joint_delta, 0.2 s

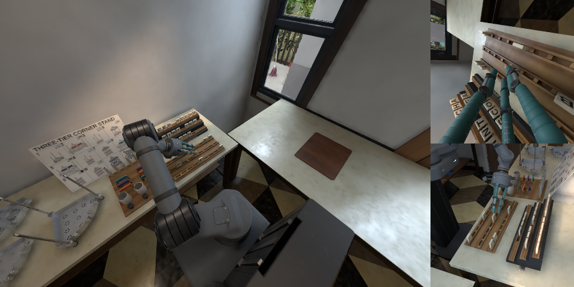R joints -60 70 60 92 -87 56 -23, 533 -147 83, -2 -72 -70, -86 37 -36, 26. Torso joints 770. Base. Camera -2 119 821, 49 -42 -76, -65 -76 0

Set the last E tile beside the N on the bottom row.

R493506500510497500510500 B500500500
